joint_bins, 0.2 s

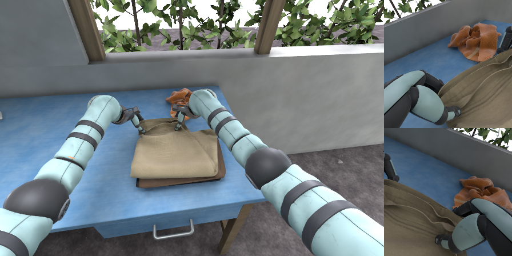R joints 73 10 -16 35 57 -67 45, 708 -41 855, -12 42 -90, 99 0 -13, 13, tips 13 27 104, 18 53 106, 4 52 105. L joints 68 13 -10 41 56 -72 42, 708 88 855, -12 -42 -90, -99 0 13, 11, tips 14 -28 104, 18 -52 105, 3 -51 105. Torso joints 226. Base. Head -9 34. Camera 160 -13 1355, 72 -12 -68, -15 -99 2

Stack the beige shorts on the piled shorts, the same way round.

129 128 126 126 121 146 119 73 128 126 128 128 131 127 129 129 128 126 128 126 129 121 146 121 66 128 133 128 128 124 127 128 125 128 128 128 128 128 128 128
